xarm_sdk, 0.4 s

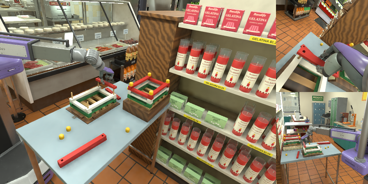R 677 361 144, 0 0 -100, 28 96 0, 19, tips 15 28 122, 24 61 123, 6 63 123, -8 28 65, -17 31 57. Base. Camera 1211 -476 656, -29 81 -50, 92 39 9
arm.set_servo_cartesian([676.8, 361.3, 144.4, 180.0, -0.1, 163.8])
arm.set_gripper_position(173)
arm.move_thumb(14.9, 28.0, 122.0)
arm.move_index(23.6, 61.3, 122.6)
arm.move_middle(5.7, 62.6, 122.8)
arm.move_ring(-7.9, 28.3, 65.0)
arm.move_little(-16.9, 31.1, 56.8)
base.move(0.0, 0.0, 0.0)

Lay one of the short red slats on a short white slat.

arm.set_servo_cartesian([676.3, 360.7, 132.2, 180.0, -0.1, 163.7])
arm.set_gripper_position(38)
arm.move_thumb(17.0, 45.3, 116.3)
arm.move_index(22.3, 52.3, 120.8)
arm.move_middle(5.8, 55.2, 119.8)
arm.move_ring(-8.1, 28.1, 64.5)
arm.move_little(-16.4, 31.2, 57.5)
base.move(0.2, 0.1, 0.0)
